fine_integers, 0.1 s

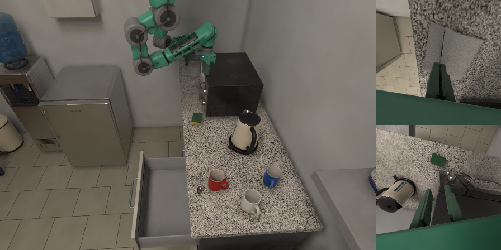R 215 -190 1266, 0 0 -100, -44 90 0, 28. L 147 471 958, -1 1 -100, 98 -22 -1, 2. Base. Camera 29 -1355 1953, 5 73 -69, 100 -6 1
21467,-18989,126637,7074,-30599,6,2762,14672,47073,95805,-24397,-19573,61,199,0,0,0

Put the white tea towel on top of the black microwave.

21479,-18977,126635,7075,-30601,3,2762,17485,45941,99405,-24032,-20157,62,135,-2,3,0
